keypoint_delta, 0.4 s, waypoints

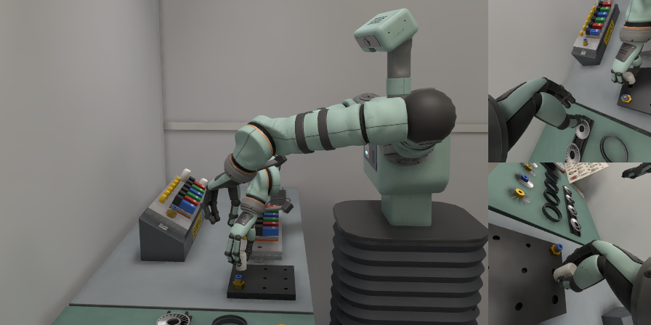R -7 490 1077, -1 100 0, -66 0 -75, 19, tips 13 23 104, 18 55 105, 4 56 105. L -45 332 926, 0 100 0, 83 0 -56, 25, tips 13 -21 105, 18 -58 105, 3 -58 105. Base. Camera 549, 0 22 97, 100 0 0

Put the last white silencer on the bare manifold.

R514460568485500490516500506t502518494i499489496m500494497 L500500501503499498496499503t500500499i500500500m500499500 B500500500
